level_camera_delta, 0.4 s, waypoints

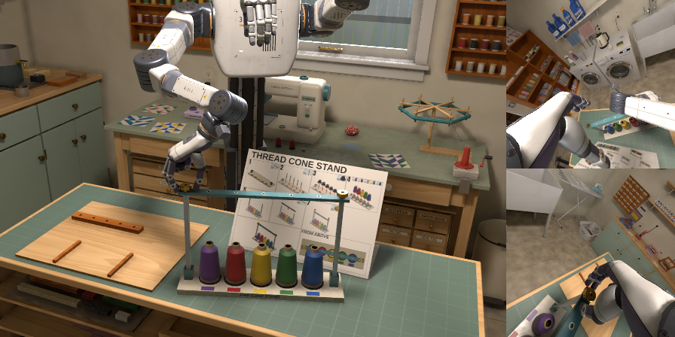R -154 549 1137, 0 100 0, -99 0 -12, 32, tips 15 23 124, 24 71 126, 7 70 125, -10 40 62, -22 40 55. L -1 205 1264, 0 100 0, -17 0 99, 96, tips 15 12 123, 21 -106 124, 4 -106 125, -13 -107 122, -28 -104 102. Base. Camera 840, 1 40 92, 100 -2 0

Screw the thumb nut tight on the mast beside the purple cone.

R498500501500407499499t500500500i500499500m500500500r500500503l501499504 L499500501500500500500 B500501500
